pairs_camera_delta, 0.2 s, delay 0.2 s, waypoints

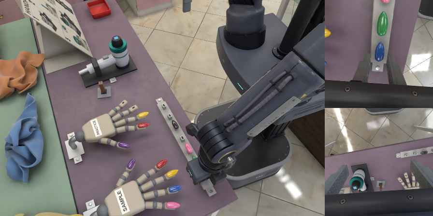R 44 -312 683, 4 56 83, 33 77 -54, 110. L 122 194 686, 4 57 82, 91 -37 20, 28. Base. Camera 716, -4 -56 -82

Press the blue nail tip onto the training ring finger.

R: position x=+0 y=+0 z=+0 rotation rx=+0.0 ry=+0.0 rz=+0.0 | L: position x=+1 y=+0 z=-1 rotation rx=-0.1 ry=+0.1 rz=+0.5 grip=-28 | base forward=+0 left=+0 turn_left=+0.0
